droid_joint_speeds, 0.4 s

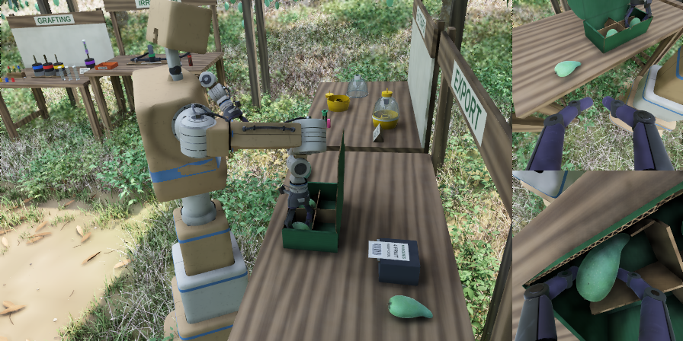R joints 84 12 -120 95 -66 -6 147, 320 -177 41, -6 -10 -99, 90 43 -10, 54, tips 0 -36 146, 0 34 146. L joints -31 63 31 120 -67 13 133, 288 342 182, 33 -64 -69, -88 -47 1, 14, tips 0 15 146, 0 -15 147. Torso joints 583. Base. Camera -62 -1249 921, 20 85 -49, 96 -28 -9

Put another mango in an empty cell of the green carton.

[0.00, 0.01, 0.00, 0.01, 0.00, -0.01, 0.00, 0.49, 0.000, -0.023, 0.001, 0.000, 0.024, 0.001, 0.00, 0.00, 0.00, 0.00, 0.00, 0.00, 0.00, 0.89, 0.000, 0.000, 0.000, 0.000, 0.000, 0.000, 0.000, 0.000, 0.000, 0.000]
